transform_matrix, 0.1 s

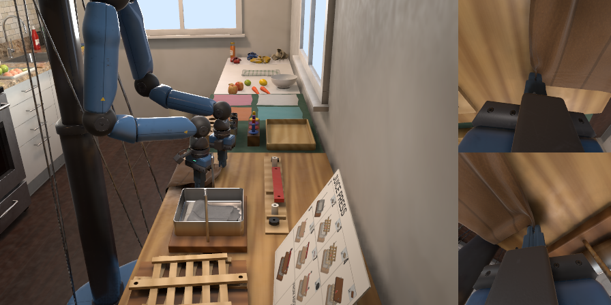R 291 -137 32, -5 5 -100, 68 -73 -7, 3. L 399 68 14, -1 1 -100, -87 49 2, 2. Base. Camera 232 -1426 709, 12 91 -40, 99 -14 -3
right matrix: 0.728 0.684 -0.045 0.291 0.686 -0.726 0.055 -0.137 0.005 -0.071 -0.997 0.032; gripper: 0.003
left matrix: -0.485 -0.874 -0.015 0.399 -0.874 0.485 0.006 0.068 0.002 0.016 -1.000 0.014; gripper: 0.002
base: 0.000 0.000 0.000

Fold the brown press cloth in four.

right matrix: 0.728 0.684 -0.047 0.292 0.685 -0.726 0.054 -0.137 0.003 -0.071 -0.997 0.032; gripper: 0.005
left matrix: -0.485 -0.874 -0.020 0.397 -0.874 0.485 0.009 0.069 0.002 0.021 -1.000 0.010; gripper: 0.000
